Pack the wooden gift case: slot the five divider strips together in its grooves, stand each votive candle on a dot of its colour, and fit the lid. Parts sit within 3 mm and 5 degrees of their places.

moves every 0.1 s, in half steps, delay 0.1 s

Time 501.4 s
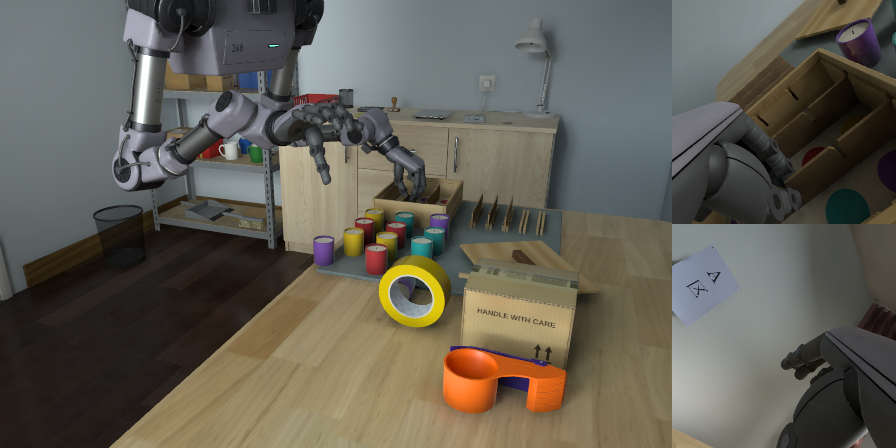C521 R501551472549553431539416463096t515488623i526605624m505606625r484606622l460602603e393573538 L551612604506600501410505542000t515461624i521446626m505446625r488457556l472460551e454570651

Li500499500m500499500
Lt500505500i501495500m500494500
Lt500509501i501492500m500491500r500502504l500501504
Lt500508501m500493500r500503506
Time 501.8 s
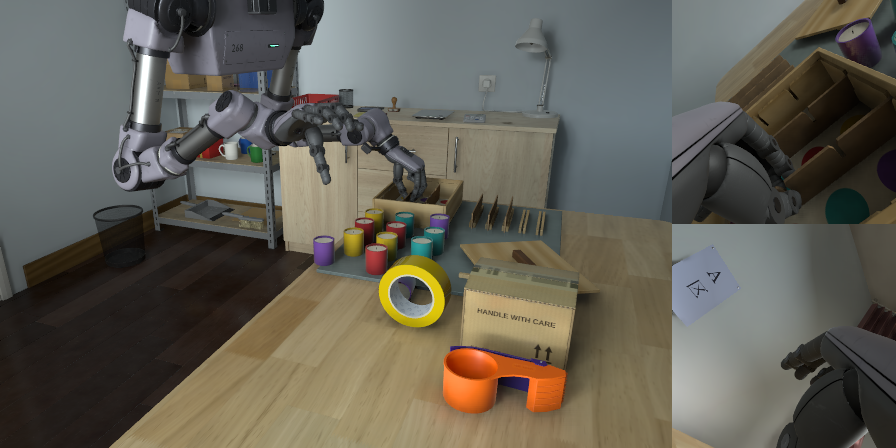C521 R501551472549553431540416463096t515488623i526605624m505606625r484606622l460602603e393573538 L551612604506600501410505542003t515462623i521444626m505444625r488457556l472460551e454570651

Lt500503501i500496500m500497500r500502507l500501504
Lr500501506l500501504
Lr500500504l500501504
L500482500l500501503
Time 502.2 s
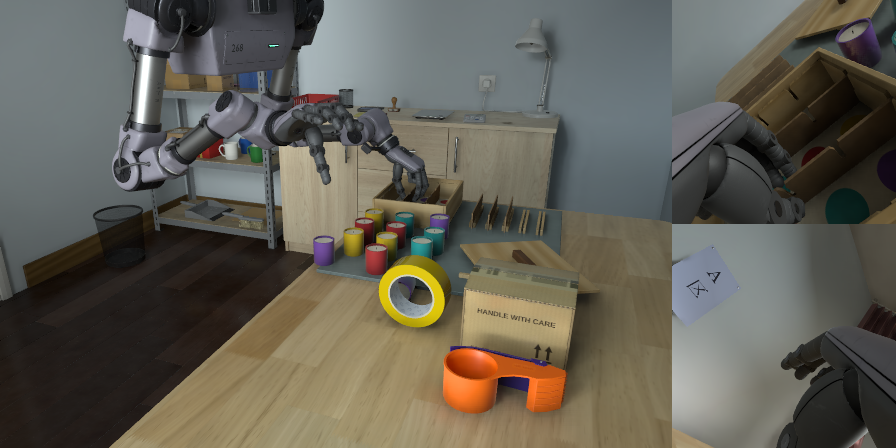C521 R501551472549553431540416463096t515488623i526605624m505606625r484606622l460602603e393573538 L551612604506600501410505542017t515469624i522437626m505438625r489460563l473461556e454570651

L500452500r500500501l500501502
L514432494r500500501
L540432482500498502500
L570452470
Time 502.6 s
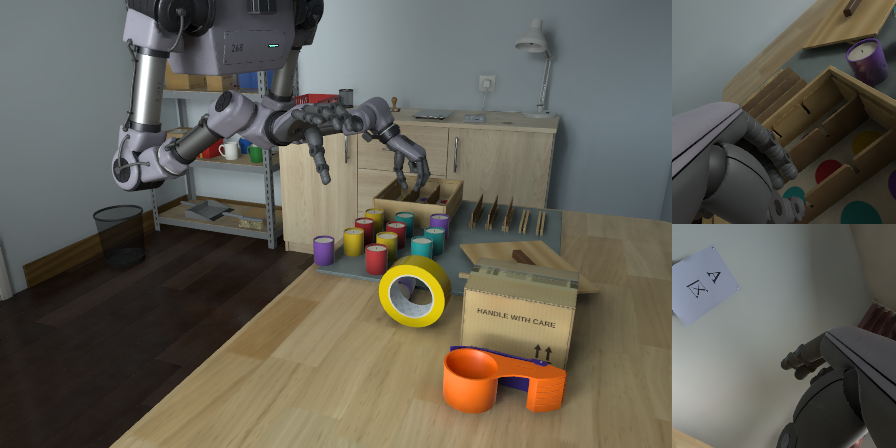C521 R501551472549553431540416463096t515488623i526605624m505606625r484606622l460602603e393573538 L553603604506600501410505542016t515469625i522437626m505438625r489460566l473463559e456571650

L592476462500498504500
L600498460500496506500
L602504458
L602508456498496504500
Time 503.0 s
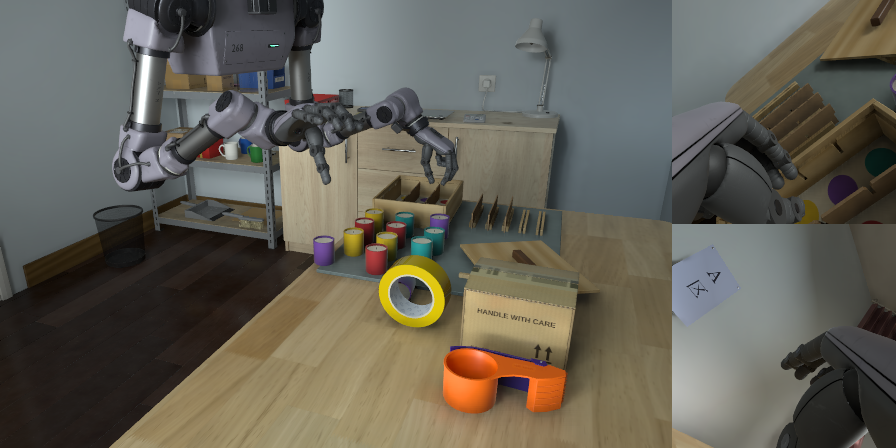C521 R501551472549553431539416463096t515488623i526605624m505606625r484606622l460602603e393573538 L571599596503600501408502540016t515469625i522437626m505438625r489460566l473463560e477575644

L602514456498496504500
L588524464
L566538474
L538540484500500500500
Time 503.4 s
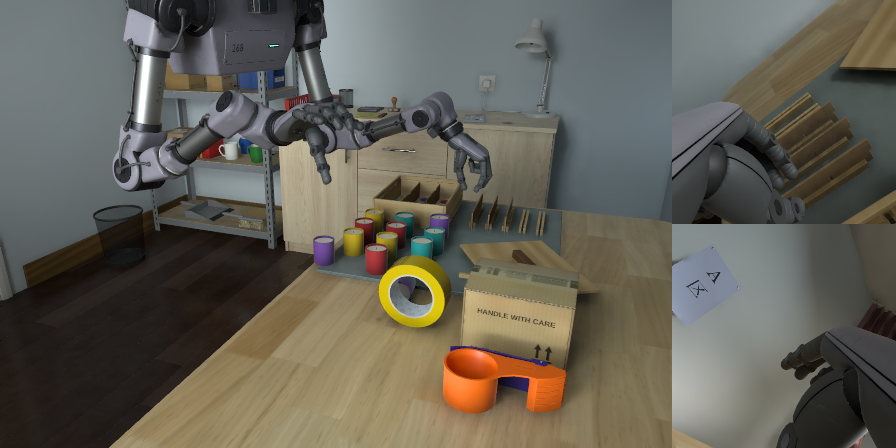C521 R502551472549553431539416463096t515488623i526605624m505606625r484606622l460602603e393573538 L589601589500600500408500539016t515469625i522437626m505438625r489460566l473463560e497574634

L514524492
L502508498
hold
hold
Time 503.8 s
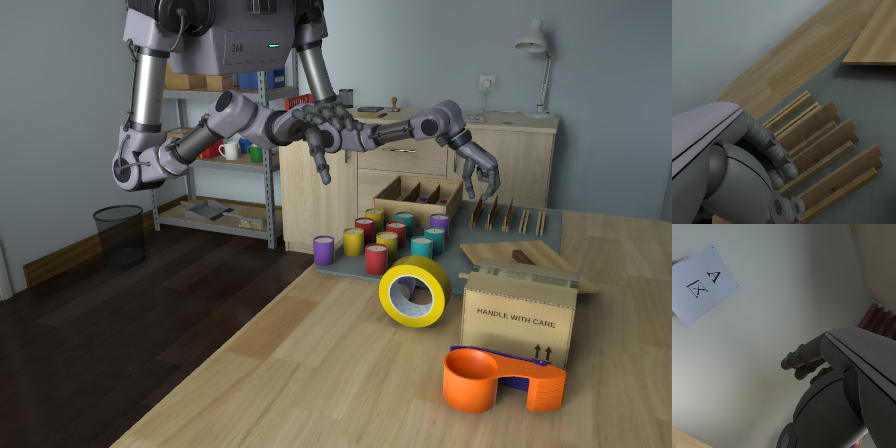C521 R501551472549553431539416463096t515488623i526605624m505606625r484606622l460602603e393573538 L594606586500600500408500539016t515469625i522437626m505438625r489460566l473463560e500573631

hold
L500516500
L500532502
L498542502500498500500
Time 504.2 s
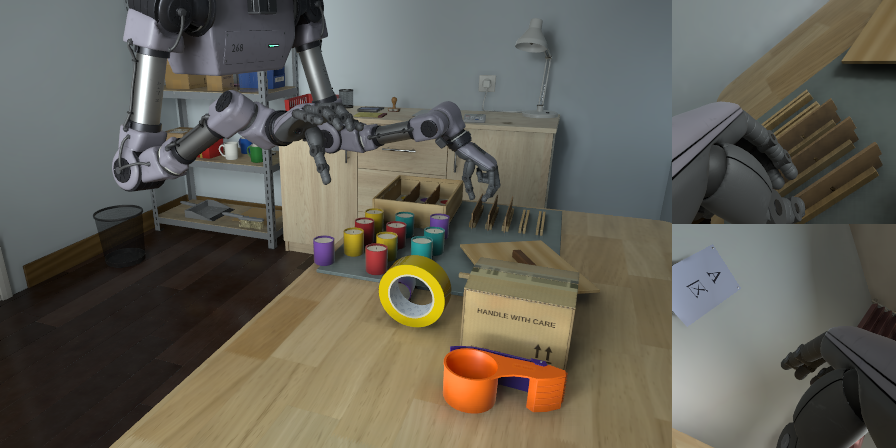C521 R501551472549553431539416463096t515488623i526605624m505606625r484606622l460602603e393573538 L594608586500600500408500539016t515469625i522437626m505438625r489460566l473463560e500574631

L498534502
L500522500
hold
hold
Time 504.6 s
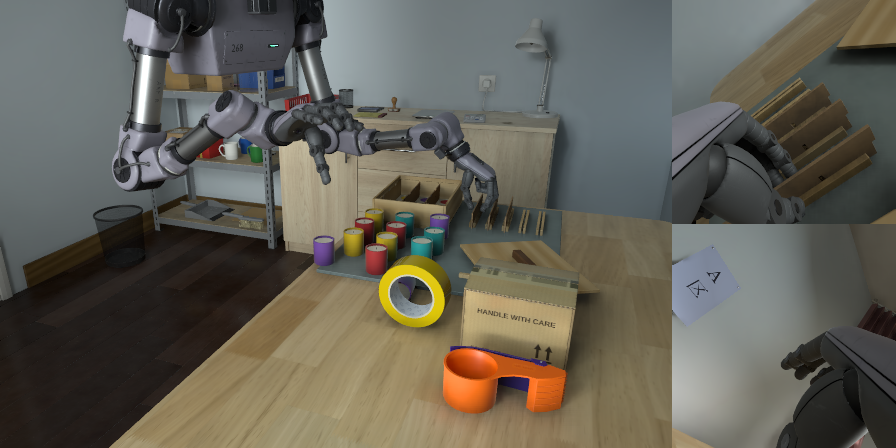C521 R501551472549553431540416463096t515488623i526605624m505606625r484606622l460602603e393573538 L593614587500600500407500538016t515469625i522437626m505438625r489460566l473463560e499574631

hold
Lt500498500i500503500m500502500
Lt500494500i499507500m500505500
Lm500505500
Lt500494500i499507499m500505500
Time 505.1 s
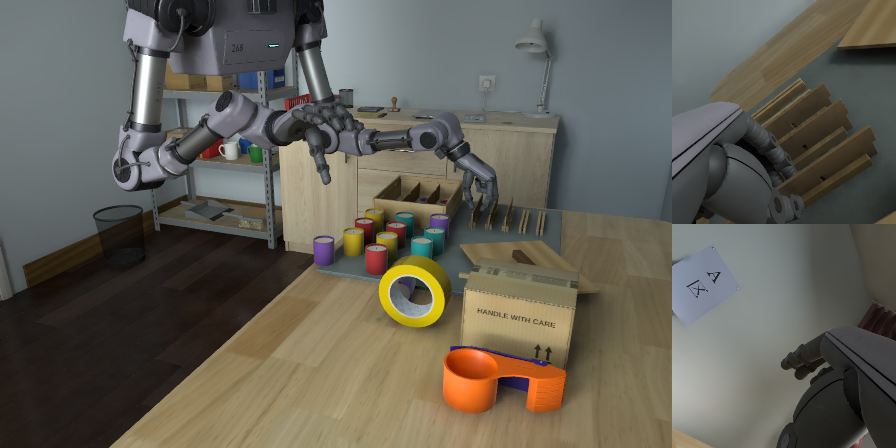C521 R501551472549553431539416463096t515488623i526605624m505606625r484606622l460602603e393573538 L594614587500600500407500538012t515467625i522440626m505440625r489460566l473463560e499574631

Lt500495500i499507499m500505500
Lt500495500m500505500
L500496500t500499500i500501500m500503500
L500470500t501489496i500504498m500503498r500500499l500500499
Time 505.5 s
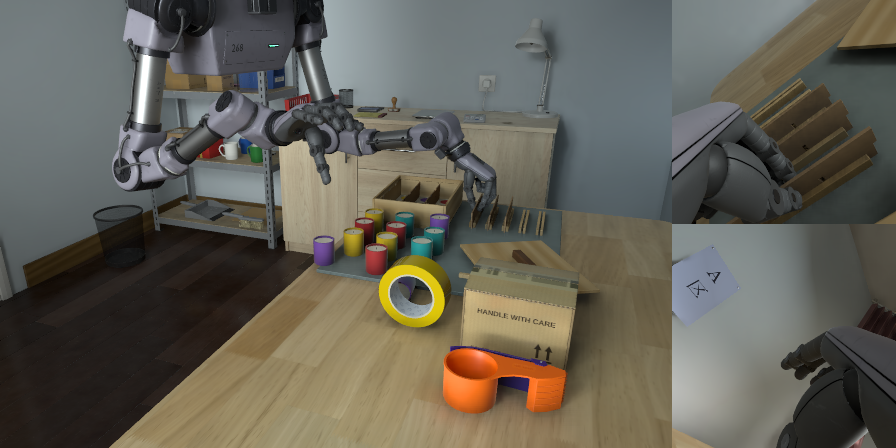C521 R501551472549553431539416463096t515488623i526605624m505606625r484606622l460602603e393573538 L594614587500600500407500538000t515462625i521447626m505446626r489460566l473463560e499574631

L500440500t502480491i499509496m500507495r500500497l500500497
L498412500500504500500t503474487i499513494m500511493
L492404500500510500500t503476489i499514494r500500497
L478428502498528500500i499515494r500500497l500500498
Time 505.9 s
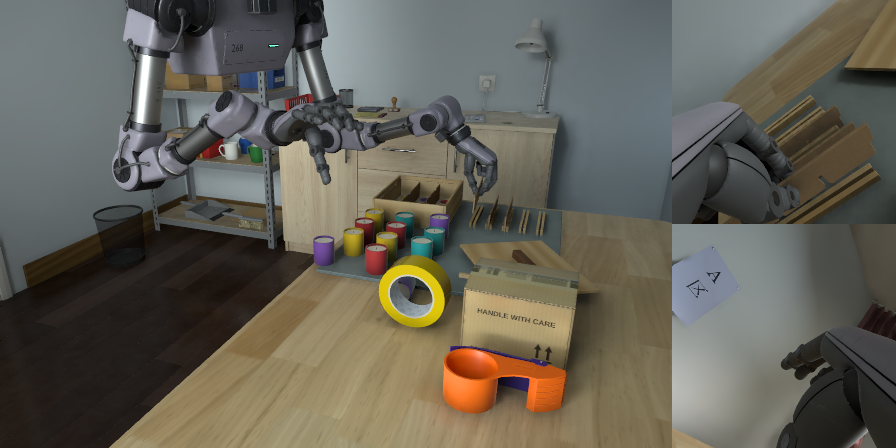C521 R501551472549553431539416463096t515488623i526605624m505606625r484606622l460602603e393573538 L593601587500600500408500539000t515459624i521446625m505447625r489460563l473463557e500573632

L462460502498548500500l500500498
L452486504498558500500r500500497l500500498
L450498502498560500500l500500498
L452504502496562500500r500499497l500499498
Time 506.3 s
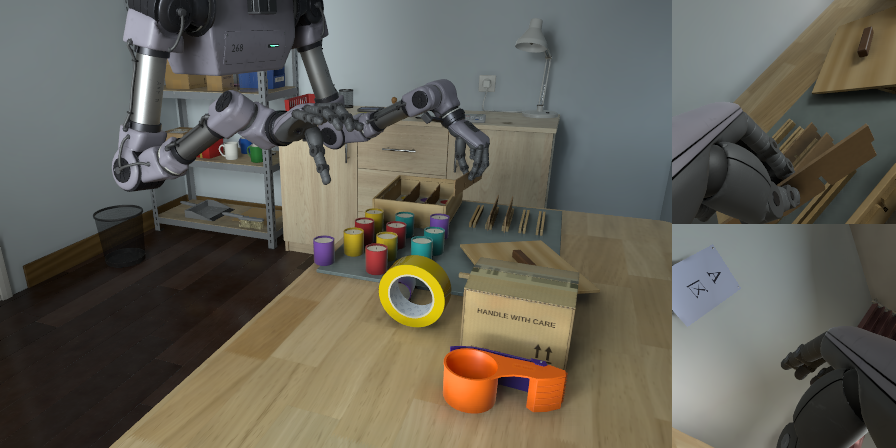C521 R501551472549553431540416463096t515488623i526605624m505606625r484606622l460602603e393573538 L586593587501600499425501566000t515459624i521447626m505447625r489460560l473463555e502572641

L452504502496562502500
L452502504496560502500
L452502502496560500500r500499498l500499498
L452502502496560500500
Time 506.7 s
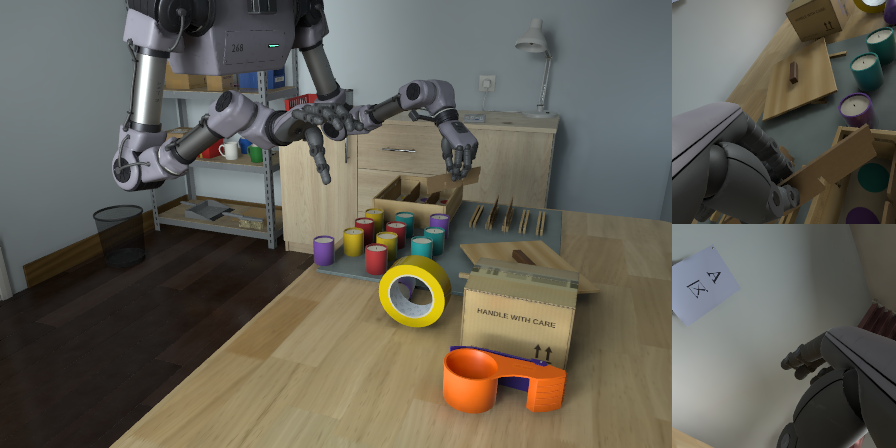C521 R501551472549553431540416463096t515488623i526605624m505606625r484606622l460602603e393573538 L576593587501600497459503591000t515459624i521447626m505447625r488459558l473462553e504569655

L452504502496560500500
L452504502496562500500
L452504502496562500500i499515493m500510495r500499500l500499499
L450504502498560502500
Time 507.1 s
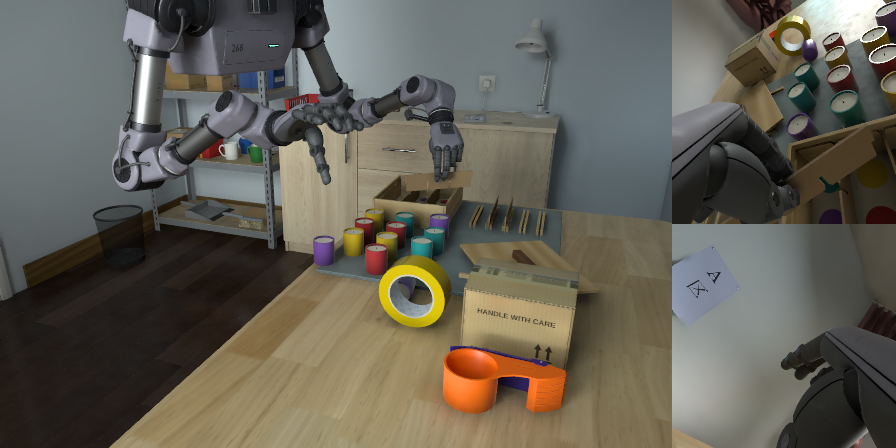C521 R501551472549553431540416463096t515488623i526605624m505606625r484606622l460602603e393573538 L566594588500600495500505600000t515459624i521447626m505447625r488458556l472461551e507565663

L448504502498558502500
L446508502498550502500
L446510502498540500500
L464508502498522500500
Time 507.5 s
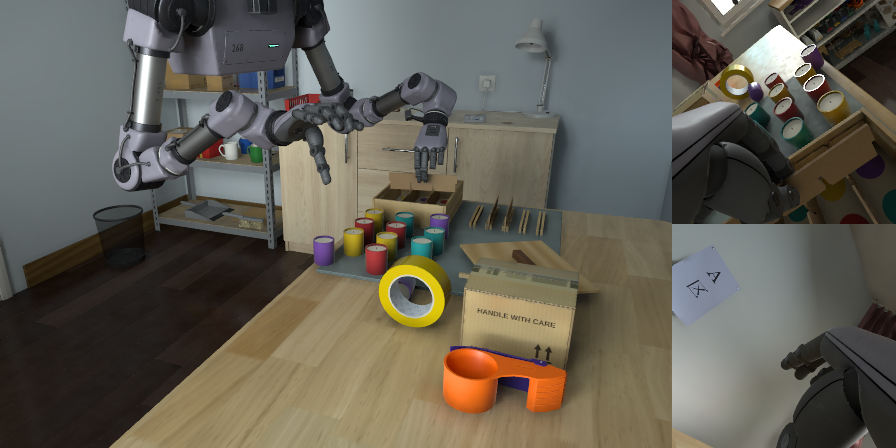C521 R502551472549553431539416463096t515488623i526605624m505606625r484606622l460602603e393573538 L555595588498600495537506593000t515459624i521447625m505447625r488457556l472460550e508565662

L486504500
hold
L502500500500500502500
hold
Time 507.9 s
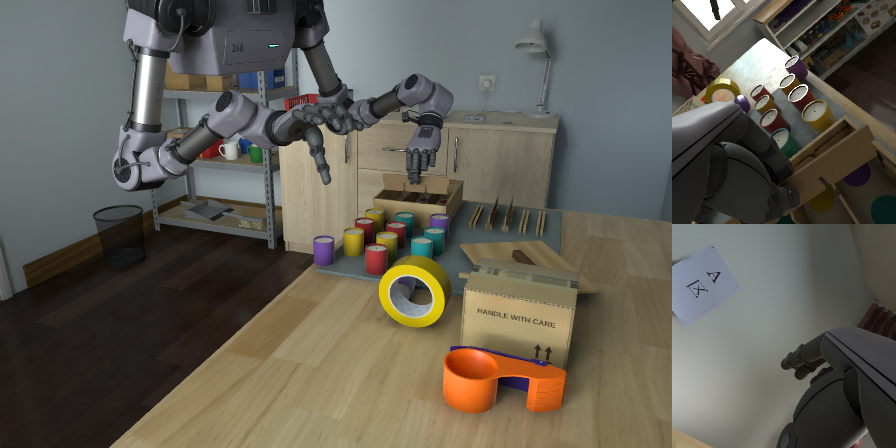C521 R502551472549553431539416463096t515488623i526605624m505606625r484606622l460602603e393573538 L552596588498600494543506590000t515459624i521447625m505447625r488457556l472460550e506566662

hold
L502512500496496500500
L502524500494492498500
L500526502
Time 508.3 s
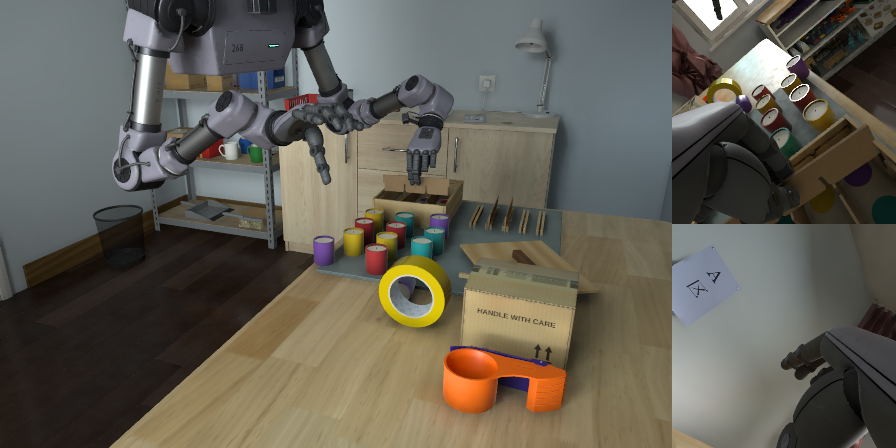C521 R502551472549553431539416463096t515488623i526605624m505606625r484606622l460602603e393573538 L552597588497600492542508591000t515459624i521447625m505447625r488457556l472460550e506566662

L498520500
L498512500
L496508502
L498514502502500504500
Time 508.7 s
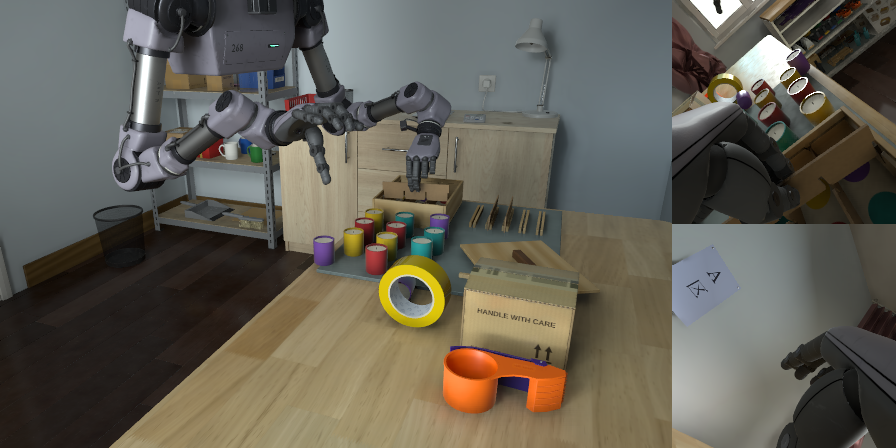C521 R501551472549553431539416463096t515488623i526605624m505606625r484606622l460602603e393573538 L552601588498600491540509591000t515459624i521447625m505447625r488457556l472460550e503566663

L500522500504500508500
L504518496502500508500
L506506496
L504502500t505477490
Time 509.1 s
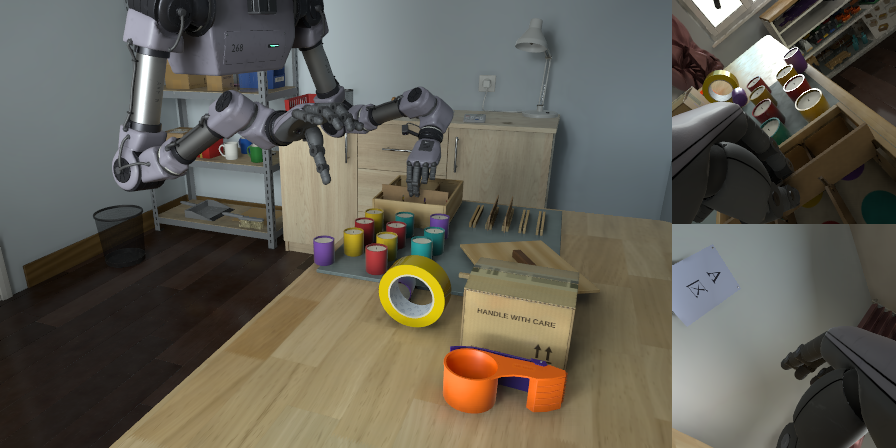C521 R501551472549553431539416463096t515488623i526605624m505606625r484606622l460602603e393573538 L552604588494600493540509591000t515459624i521447625m505447625r488457556l472460550e503567660

hold
L500504500
L498504500
hold
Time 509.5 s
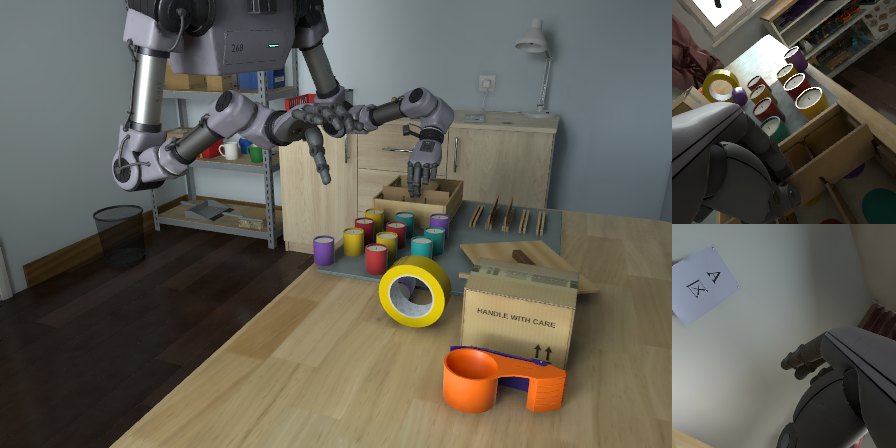C521 R501551472549553431539416463096t515488623i526605624m505606625r484606622l460602603e393573538 L552605588494600493540509591000t515459624i521447625m505447625r488457556l472460550e503567660

hold
hold
L500502500500502498500
L500504500500504498500
L500504500500502498500
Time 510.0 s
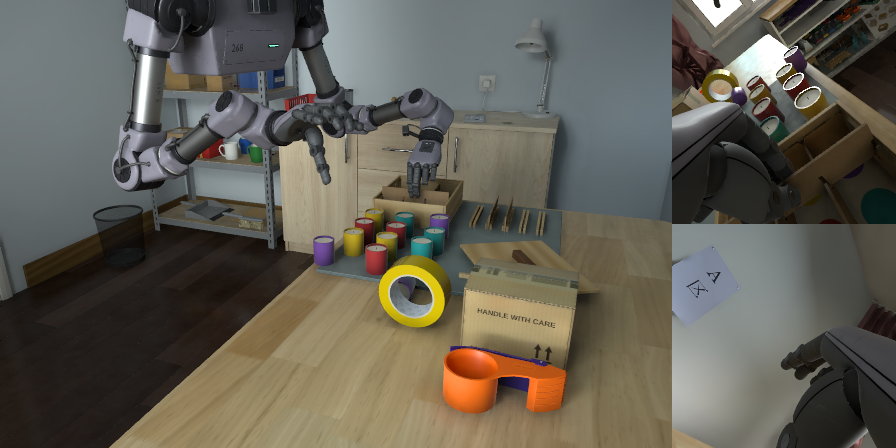C521 R501551472549553431539416463096t515488623i526605624m505606625r484606622l460602603e393573538 L552605588494600493540509591000t515459624i521447625m505447625r488457556l472460550e503568660

L502506500498500498500
L500510500498500498500
L500510500500500498500
L498506500500500498500
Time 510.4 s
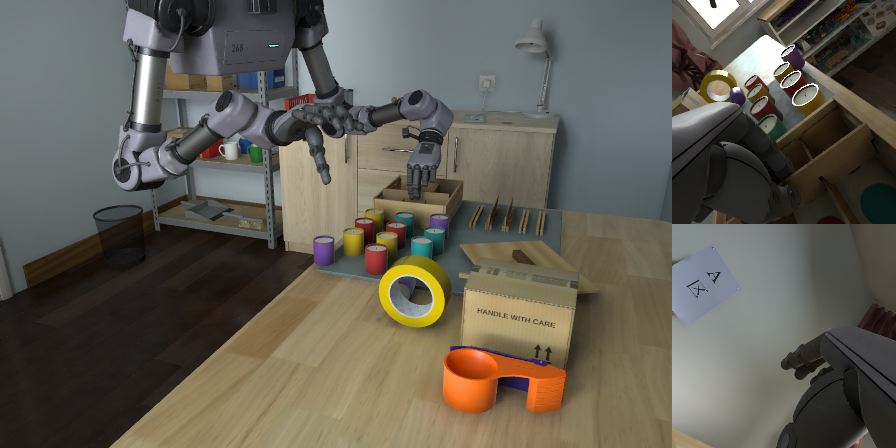C521 R501551472549553431539416463096t515488623i526605624m505606625r484606622l460602603e393573538 L552606588496600492541509591000t515459624i521447625m505447625r488457556l472460550e502568659

hold
L498502502
L500502500500500502500
L500504500502500504500
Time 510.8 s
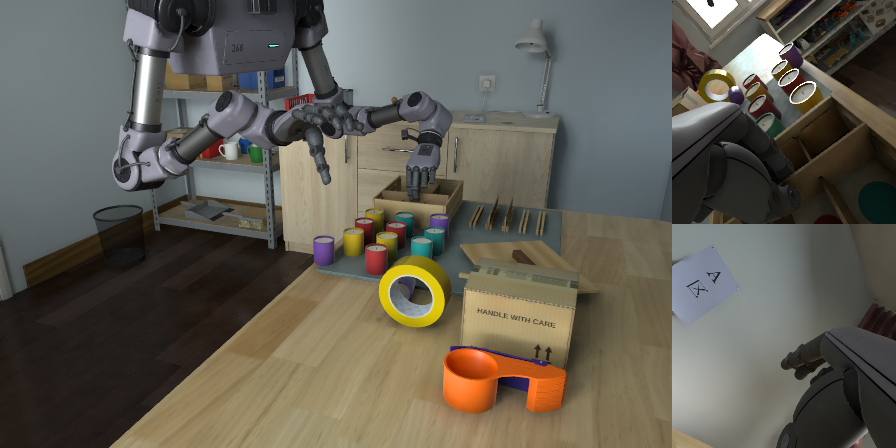C521 R501551472549553431539416463096t515488623i526605624m505606625r484606622l460602603e393573538 L552607588497600492541509591000t515459624i521447625m505447625r488457556l472460550e501568659

L502504500502500504500
hold
hold
Lt503477490i499516493m500509496
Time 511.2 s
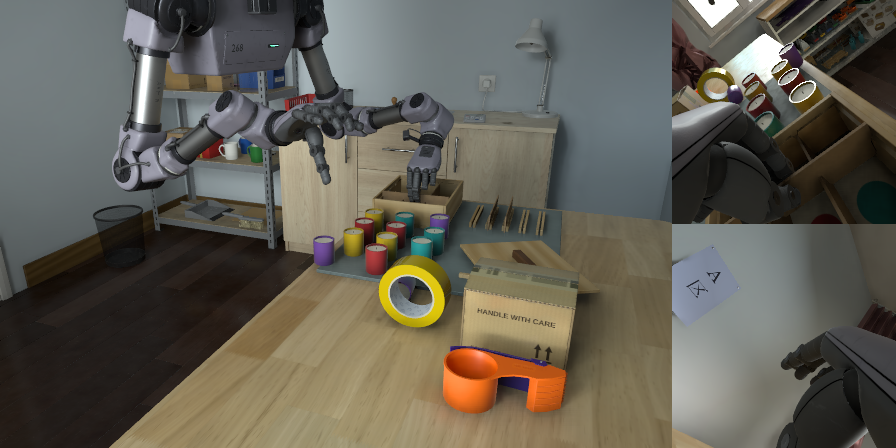C521 R501551472549553431540416463096t515488623i526605624m505606625r484606622l460602603e393573538 L552608588494600493541509591000t515459624i521447625m505447625r488457556l472460550e502568658

hold
hold
L500502500
L500504500500502500500
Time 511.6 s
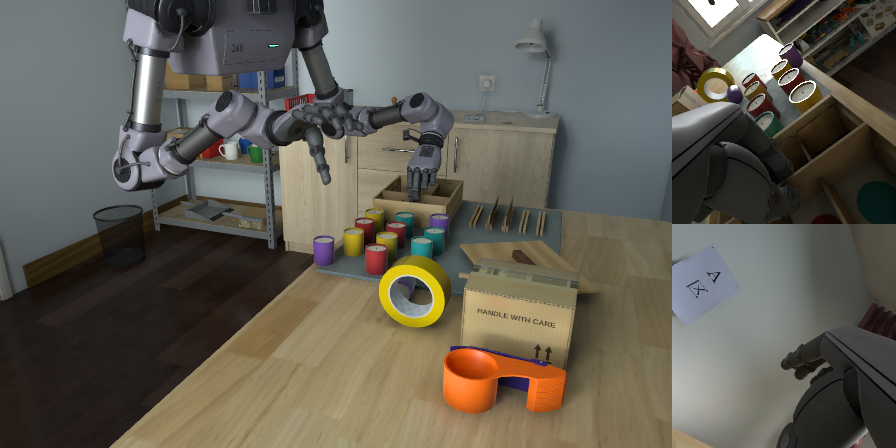C521 R501551472549553431539416463096t515488623i526605624m505606625r484606622l460602603e393573538 L552608588494600493541509591000t515459624i521447625m505447625r488457556l472460550e502568658

L500506500
L500508500
L500510500
L500510500
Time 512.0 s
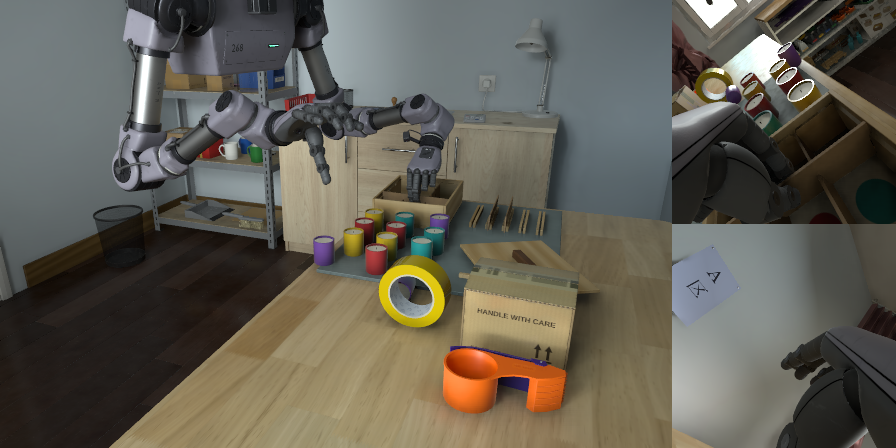C521 R501551472549553431539416463096t515488623i526605624m505606625r484606622l460602603e393573538 L552609588494600493542509590000t515459624i521447625m505447625r488457556l472460550e502569658

L500510500
L500510500
L500510500
L500508500
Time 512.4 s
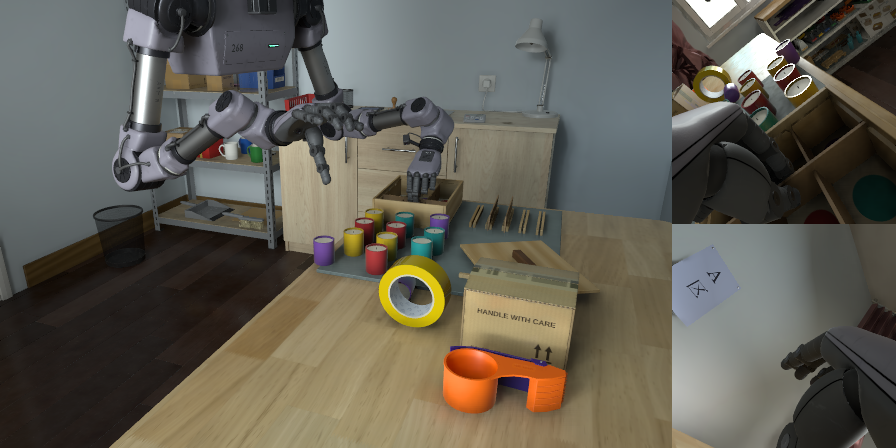C521 R501551472549553431539416463096t515488623i526605624m505606625r484606622l460602603e393573538 L552611588494600493542509590000t515459624i521447625m505447625r488457556l472460550e501569657

hold
L500502500
hold
hold
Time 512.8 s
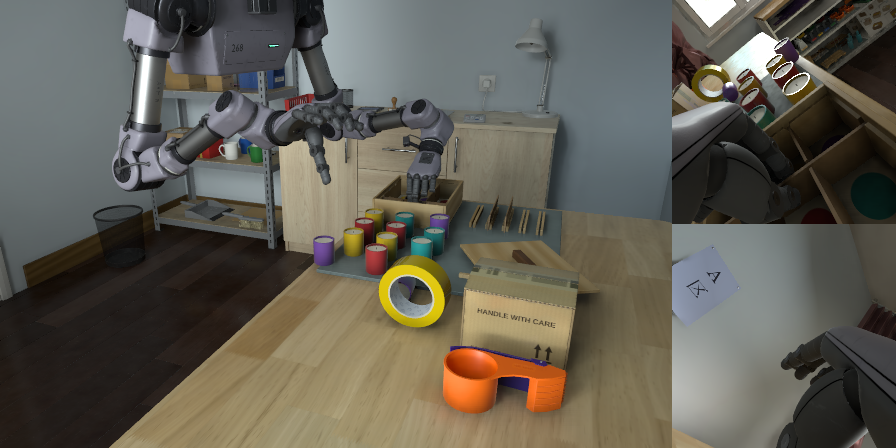C521 R501551472549553431539416463096t515488623i526605624m505606625r484606622l460602603e393573538 L552612588494600493542509590000t515459624i521447625m505447625r488457556l472460550e501569656

Lt502488496i499508497m500504498
Lt500499500i500500501m500501500
Lt500501500i500499500m500499500
hold
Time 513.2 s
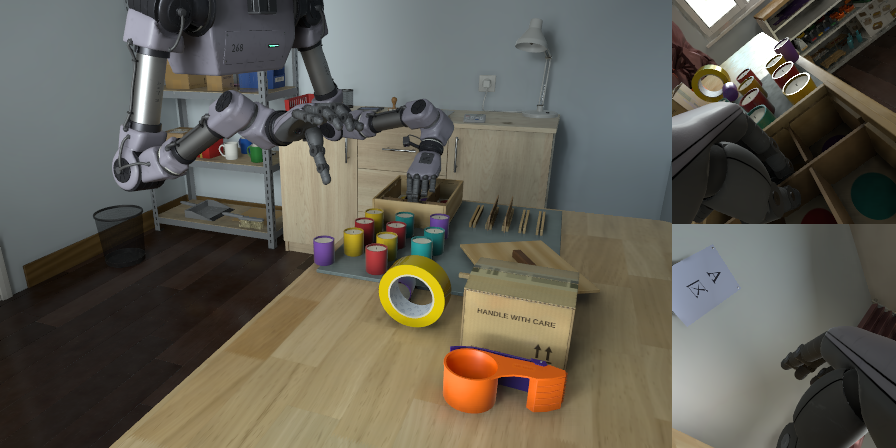C521 R501551472549553431539416463096t515488623i526605624m505606625r484606622l460602603e393573538 L552612588494600493542509590000t515460624i521447626m505447625r488457556l472460550e501569656

Lt500500499i500497500m500499499
Lt500501500i500499500m500499500
Lt500505500i500495499m500494500
Lt500508500i501493499m500491500r500502504l500501504
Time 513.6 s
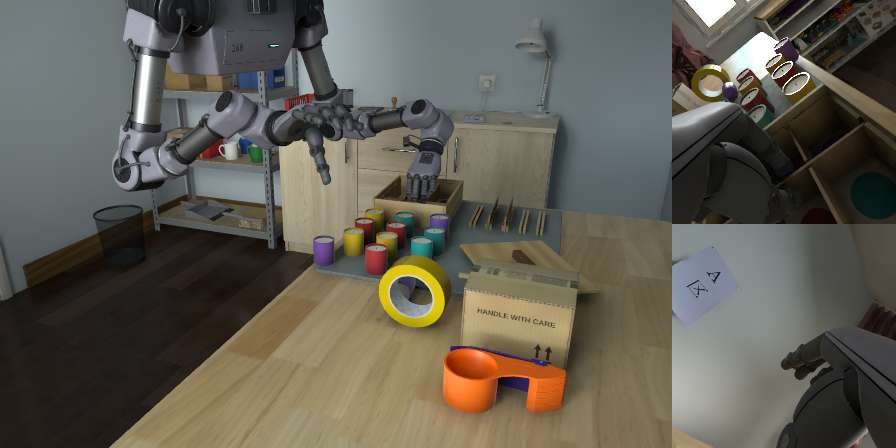C521 R501551472549553431540416463096t515488623i526605624m505606625r484606622l460602603e393573538 L552612588494600493542509590002t515462624i521444626m505445625r488457556l472460550e501569656

Lt500506500m500493500r500503506l501503505
Li500496500m500497500r500503507l501502506
Lr500501506l500501505
Ll500500504
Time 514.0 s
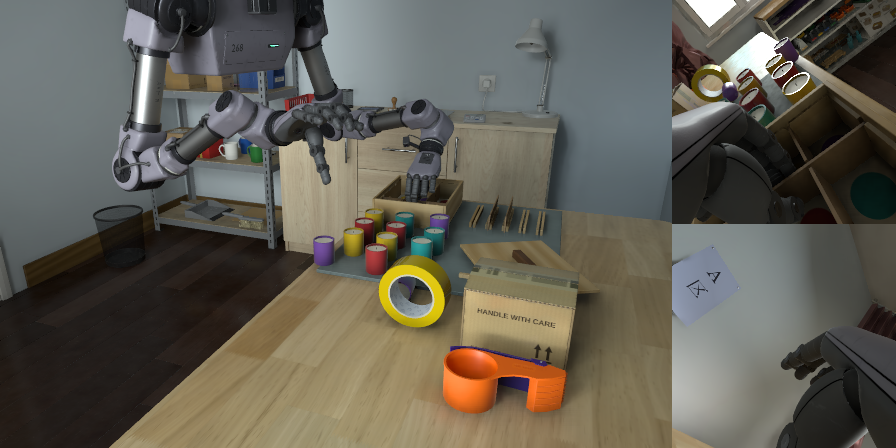C521 R501551472549553431540416463096t515488623i526605624m505606625r484606622l460602603e393573538 L552612588494600493542509590016t515469624i522437625m505437625r489460562l473463555e501569656

L500482500
L500450500r500500501
L512434498502488500500
L532436496502468500500
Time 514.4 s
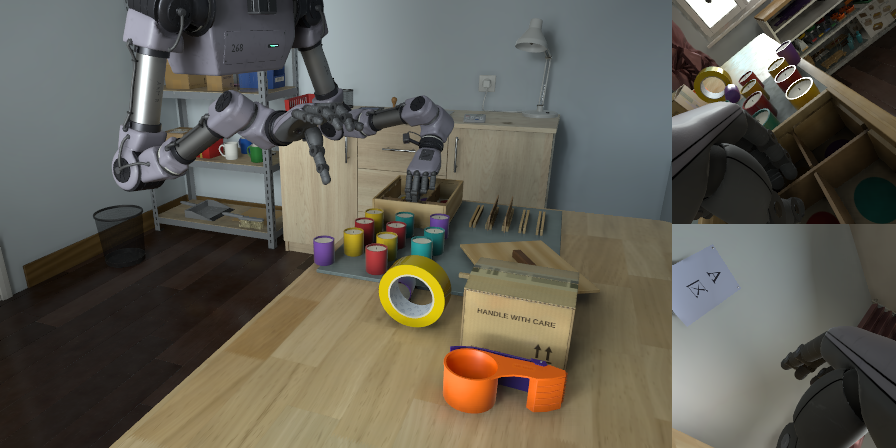C521 R501551472549553431540416463096t515488623i526605624m505606625r484606622l460602603e393573538 L552608588494600493542509590017t515469624i522437625m505437625r489460565l473463559e502568658

L550458494502450502500
L560482494502440502500
L562500492504438500500
L562504492504438500500
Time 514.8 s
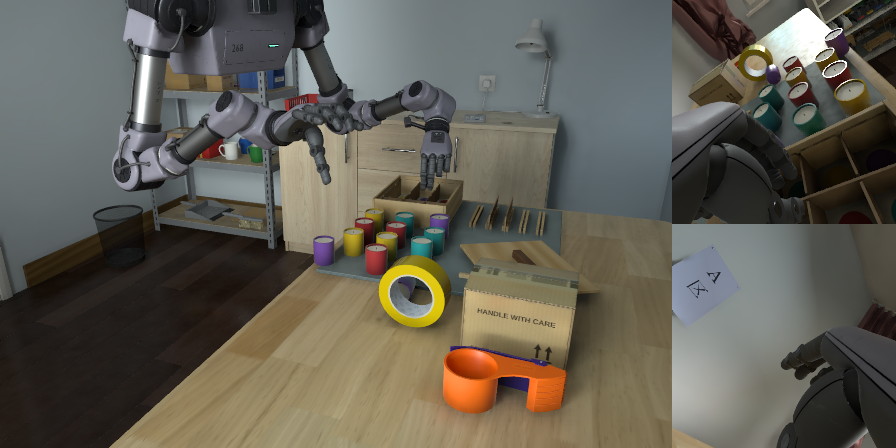C521 R501551472549553431539416463096t515488623i526605624m505606625r484606622l460602603e393573538 L561599587496600493513507599017t515469624i522437625m505437625r489460566l473463559e506566662

L562504492504438500500
L564504492504436498500
L564504492504436498500
L562504492504436500500
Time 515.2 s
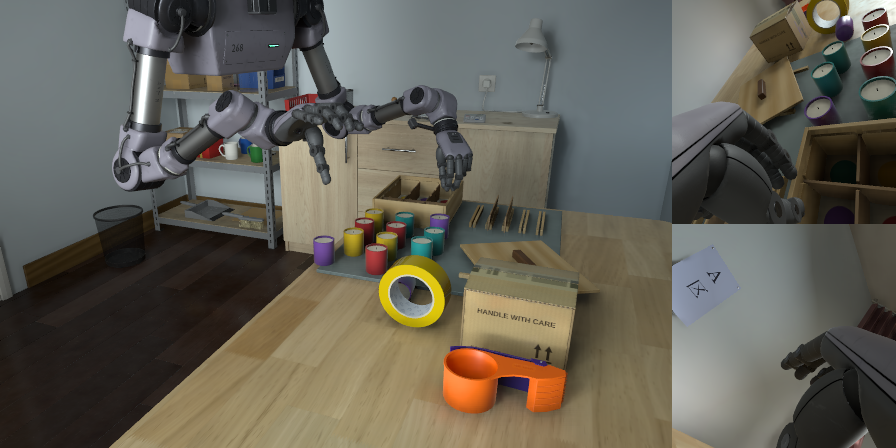C521 R501551472549553431539416463096t515488623i526605624m505606625r484606622l460602603e393573538 L574599586498600495469504595017t515469624i522437625m505437625r489460566l473463559e504568656

L562504492506438500500
L562504492506438498500
L564506490506436498500
L566510490506436498500
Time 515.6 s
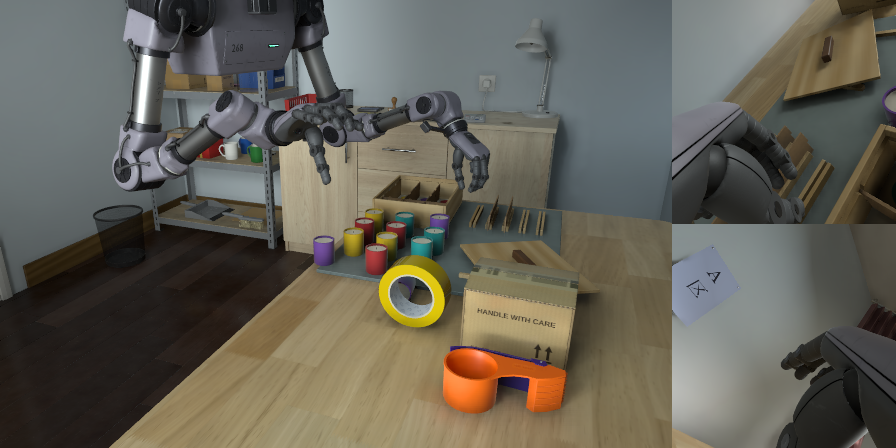C521 R501551472549553431539416463096t515488623i526605624m505606625r484606622l460602603e393573538 L587600585499600497432502573017t515469624i522437625m505437625r489460566l473463559e503572643

L564520492506446500500
L560534492504460500500
L544536494504476498500
L520522498502490498500
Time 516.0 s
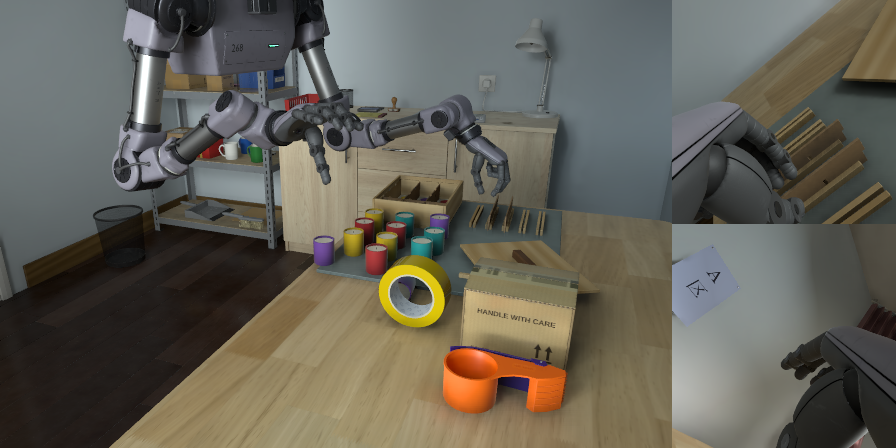C521 R501551472549553431539416463096t515488623i526605624m505606625r484606622l460602603e393573538 L600604583499600499409500542017t515469624i522437625m505437625r489460566l473463559e507571629

L504508498
hold
hold
L502516500
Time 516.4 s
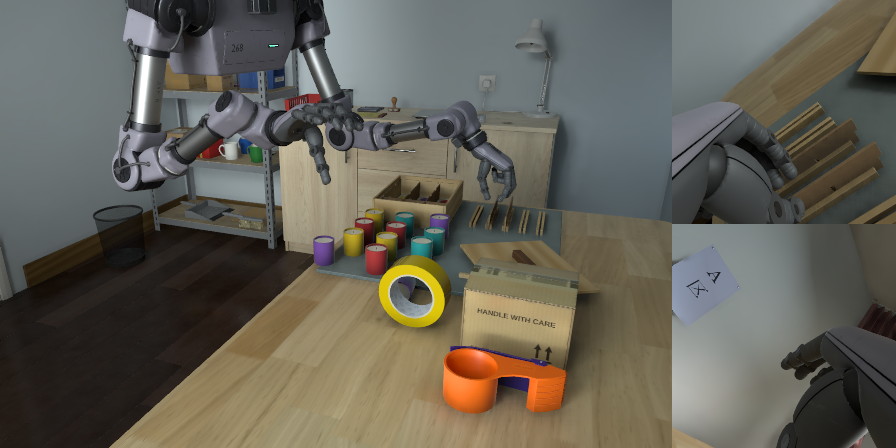C521 R501551472549553431540416463096t515488623i526605624m505606625r484606622l460602603e393573538 L603606583500600500408500538017t515469624i522437625m505437625r489460566l473463559e508571626

L502532500
L502540500
L500536500
L500522500
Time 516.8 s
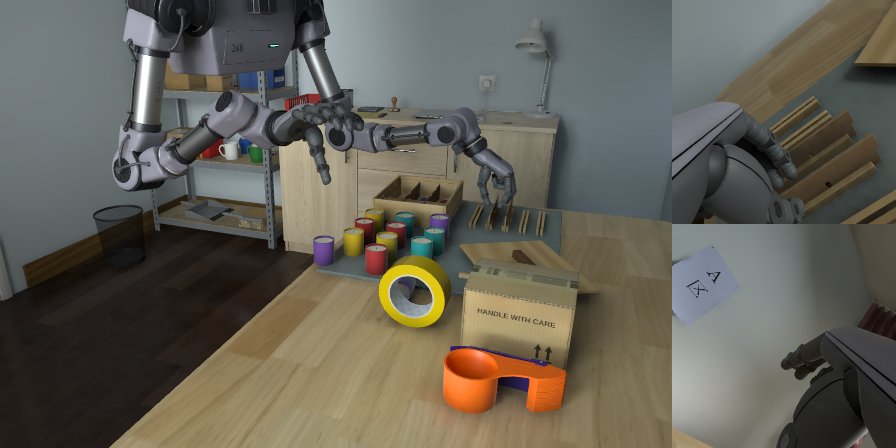C521 R501551472549553431540416463096t515488623i526605624m505606625r484606622l460602603e393573538 L603611583500600500408500538017t515469624i522437625m505437625r489460566l473463559e508571626

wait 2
Lm500498501
Lt500499500i500501500m500500501
Lt500495500i500504500m500503501
Lm500504500
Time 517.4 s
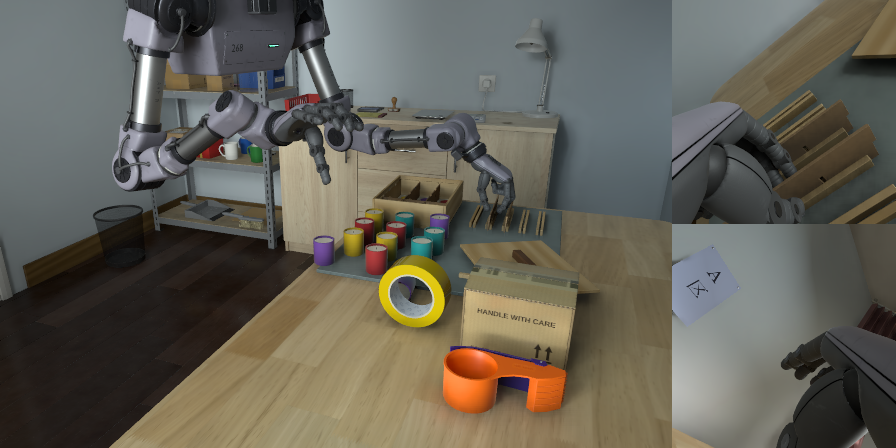C521 R501551472549553431540416463096t515488623i526605624m505606625r484606622l460602603e393573538 L603614583500600500408500538016t515469624i522437625m505439625r489460566l473463559e507571626

Lt500496500i500505500m500505500
Lt500496500i500505500m500505500
Lt500496500i500505500m500505500
Lt500496500i500505500m500505500
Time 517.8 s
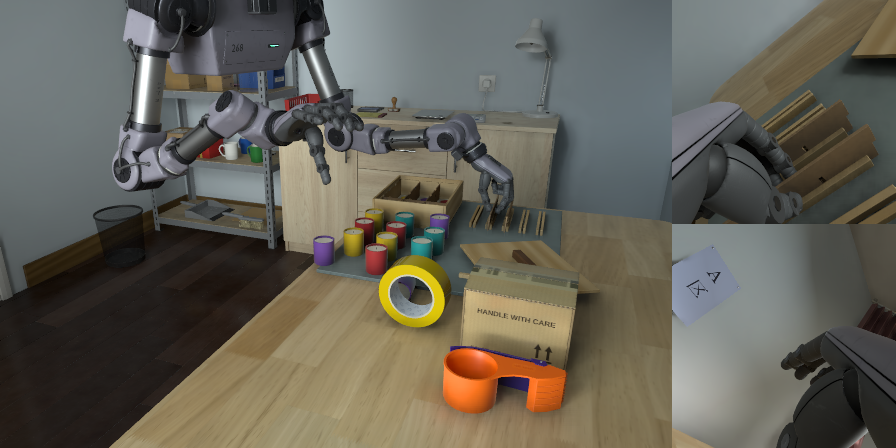C521 R501551472549553431540416463096t515488623i526605624m505606625r484606622l460602603e393573538 L603614583500600500408500538005t515464624i521443625m505444625r489460566l473463559e507571626

Li500505500m500502500
Lt501491497i500504498m500504497r500500499
Lt502482492i499507496m500508494r500500497l500500498
L500496500t503475488i499510494m500512493
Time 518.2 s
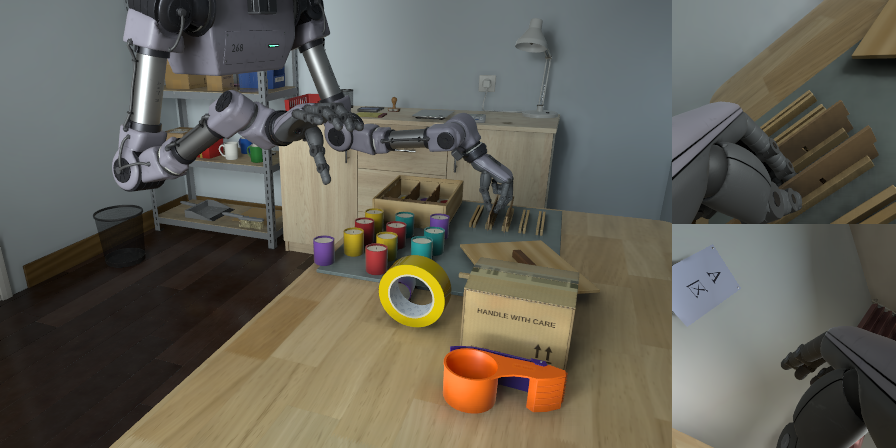C521 R501551472549553431539416463096t515488623i526605624m505606625r484606622l460602603e393573538 L603614582500600500408500538000t515462625i521447626m505447626r489460566l473463559e507571626

L500470500t503477489r500500497l500500497
L500438500t503478490i499511495r500500497
L498412502500502500500l500500498
L492406504500510500500r500500497l500500498
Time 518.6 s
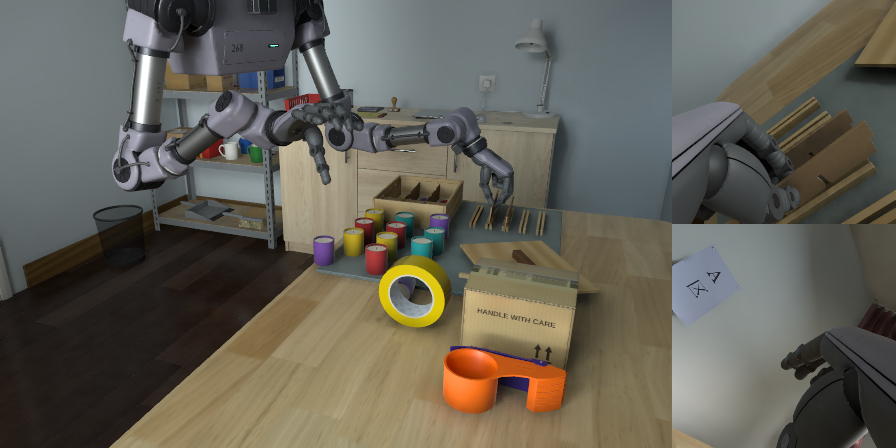C521 R501551472549553431540416463096t515488623i526605624m505606625r484606622l460602603e393573538 L603610582500600500408500538000t515459623i521447624m505447625r489460562l473463557e508571626

L474428510500528500500
L458460518498546500500r500499497l500499498
L446488524498558500500
L444498526498562500500r500499498l500499498
